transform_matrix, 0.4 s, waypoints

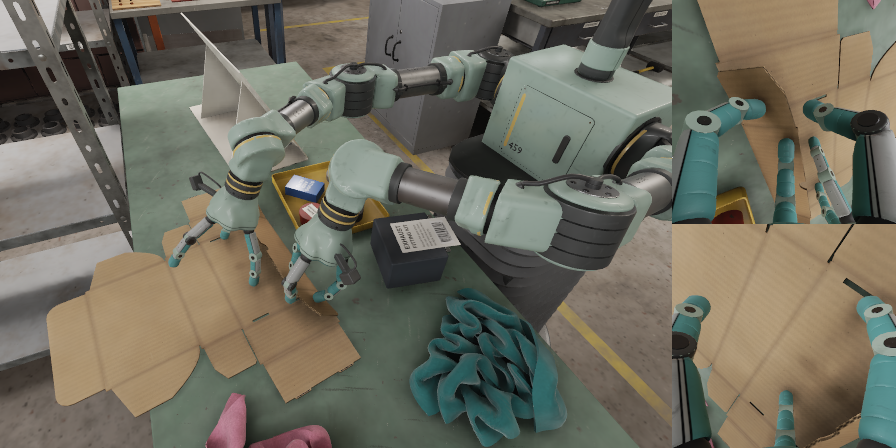R 760 -125 895, 44 3 -89, -89 -6 -45, 142, tips 0 -81 147, 70 41 147, -69 43 147. L 657 27 914, 40 2 -91, 84 39 38, 43, tips 0 29 146, 25 -14 146, -27 -13 145. Base. Camera 809 388 1460, -36 -61 -71, -87 49 3
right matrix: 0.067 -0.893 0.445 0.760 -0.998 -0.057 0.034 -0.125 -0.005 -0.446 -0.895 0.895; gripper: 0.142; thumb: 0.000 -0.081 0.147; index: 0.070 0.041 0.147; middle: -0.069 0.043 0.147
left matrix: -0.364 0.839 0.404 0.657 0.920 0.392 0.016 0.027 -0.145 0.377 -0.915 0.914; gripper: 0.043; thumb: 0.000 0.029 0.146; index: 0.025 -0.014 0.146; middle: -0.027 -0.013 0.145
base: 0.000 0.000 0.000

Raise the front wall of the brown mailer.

right matrix: 0.060 -0.891 0.451 0.761 -0.998 -0.053 0.028 -0.125 -0.001 -0.451 -0.892 0.874; gripper: 0.131; index: 0.056 0.053 0.148; middle: -0.060 0.050 0.148
left matrix: -0.341 0.857 0.387 0.621 0.932 0.362 0.019 0.029 -0.124 0.367 -0.922 0.958; gripper: 0.059; thumb: 0.000 0.035 0.147; index: 0.030 -0.018 0.147; middle: -0.040 -0.013 0.147
